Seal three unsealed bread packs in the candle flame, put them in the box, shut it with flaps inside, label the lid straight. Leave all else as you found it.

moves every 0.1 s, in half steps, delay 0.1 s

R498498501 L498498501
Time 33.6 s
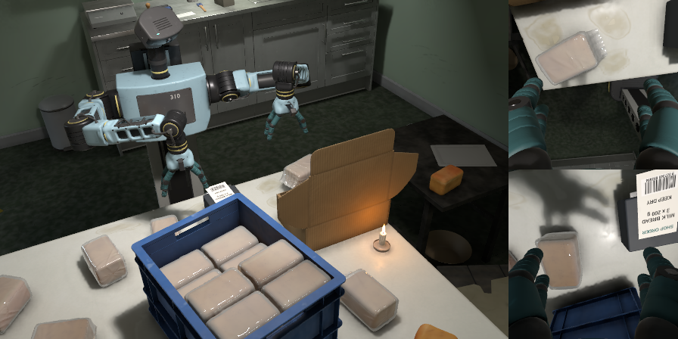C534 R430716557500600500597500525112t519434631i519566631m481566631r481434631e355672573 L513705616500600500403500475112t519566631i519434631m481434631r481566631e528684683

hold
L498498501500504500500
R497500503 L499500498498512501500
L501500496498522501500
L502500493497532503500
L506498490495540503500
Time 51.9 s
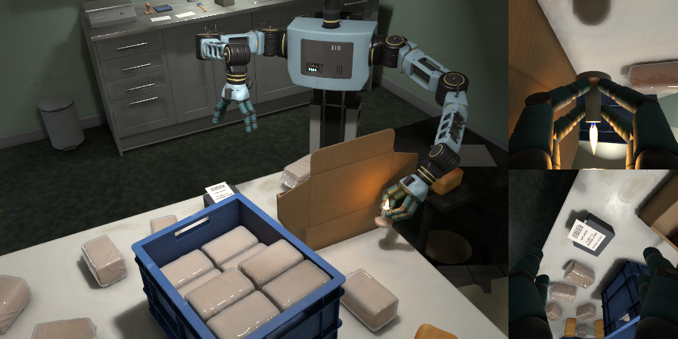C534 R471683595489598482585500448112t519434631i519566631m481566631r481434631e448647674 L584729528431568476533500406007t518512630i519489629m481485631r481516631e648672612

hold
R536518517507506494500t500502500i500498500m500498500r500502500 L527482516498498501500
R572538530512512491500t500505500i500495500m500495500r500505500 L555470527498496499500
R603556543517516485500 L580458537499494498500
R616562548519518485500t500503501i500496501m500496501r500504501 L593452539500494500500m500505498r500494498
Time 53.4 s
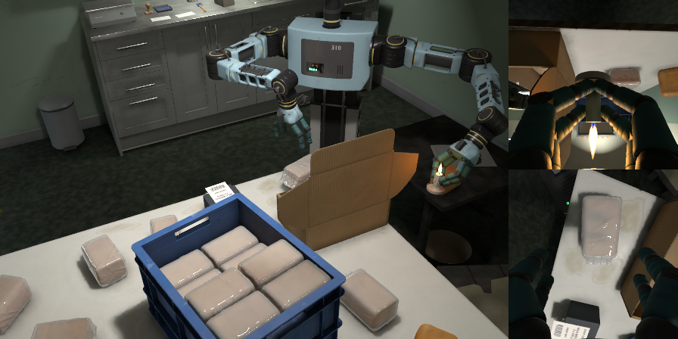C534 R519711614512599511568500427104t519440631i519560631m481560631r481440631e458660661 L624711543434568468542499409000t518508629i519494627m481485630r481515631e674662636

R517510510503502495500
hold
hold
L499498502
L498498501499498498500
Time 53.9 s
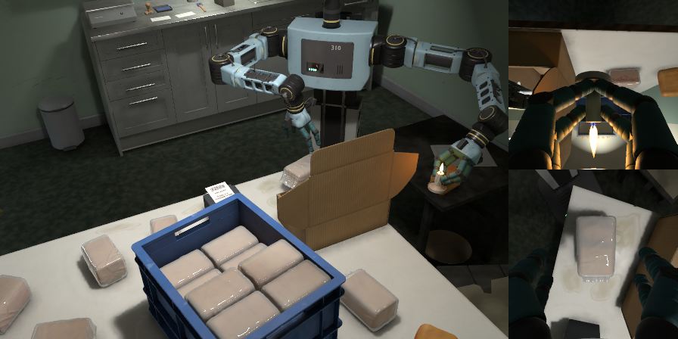C534 R527715618517597515565500424104t519440631i519560631m481560631r481440631e459663659 L625710544434568469542500409000t518508629i519494627m481485630r481515631e674662636

R499506502498500501500
R503542503492502508500 L499498502
R507584502484502519500e514518490 L499498504500500500500
R511618503478502525500e524524483
R513628501474500528500
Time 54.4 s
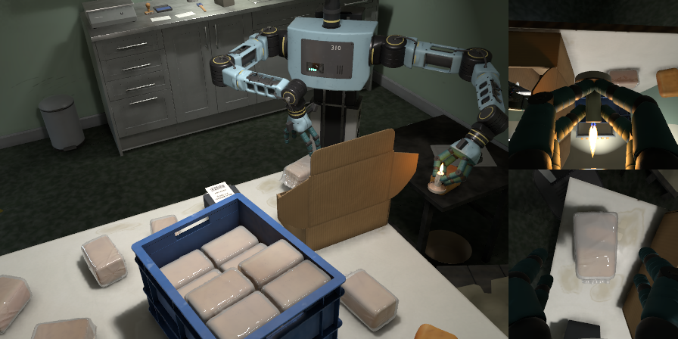C534 R528721617513598512565501424105t519440631i519560631m481560631r481440631e460664659 L625711543434568468543499410000t518508629i519494627m481485630r481515631e674661636

R509616504479500522500
R505598505
R501580504
R499568502
R499548504
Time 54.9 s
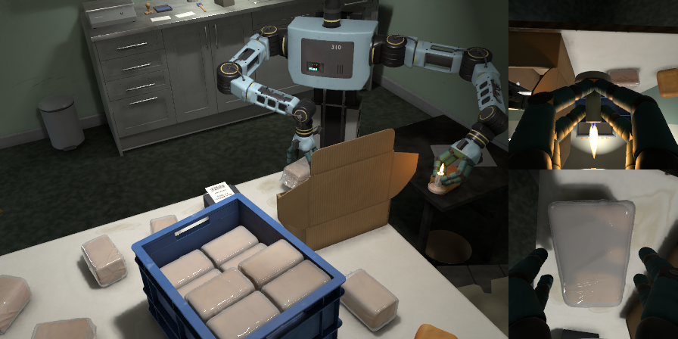C534 R529744617500600501564500423105t519440631i519560631m481560631r481440631e465670656 L625711543434568468543500410000t518508629i519494627m481485630r481515631e674661636

hold
hold
Rt500505500i500495500m500495500r500504500
hold
Rt500505500r500504500
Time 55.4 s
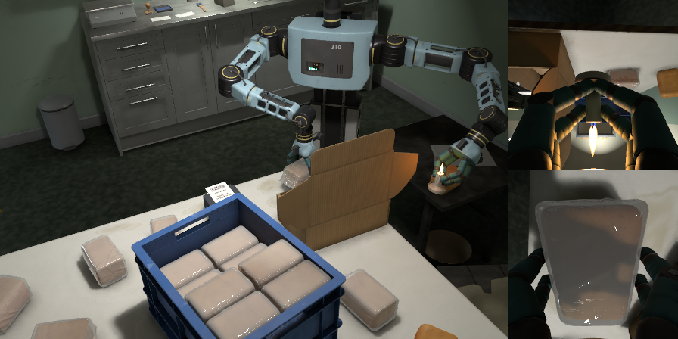C534 R529749617500600500564500424102t519441631i519559631m481559631r481440631e466673656 L625711543434568468543500410000t518508629i519494627m481485630r481515631e674661636

Rt500505500i500496500m500496500r500504500
Rt500505500i500496500m500496500r500504500
Rt500505500i500496500m500496500r500504500
Rt500505500i500496500m500496500r500504500
Rt500506500i500496500m500496500r500504500
Rt500506500i500496500m500495500r500504500
Rt500506500i500495500r500504500
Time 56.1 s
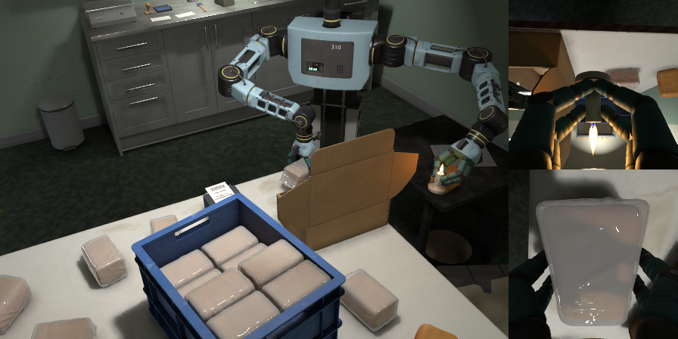C534 R529749617500600500564500424084t519451631i519552631m481552631r481448631e466673656 L625711543434568468543500410000t518508629i519494627m481485630r481515631e674661636

Rt500506500m500495500r500504500
Rt500506501i500495500m500495500r500505500
Rt500502501i500495500m500499500
Ri500499500r500501500
Rt500505500i500494501m500494501r500505501
Rm500492501r500506501
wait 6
R499468502
R499438502
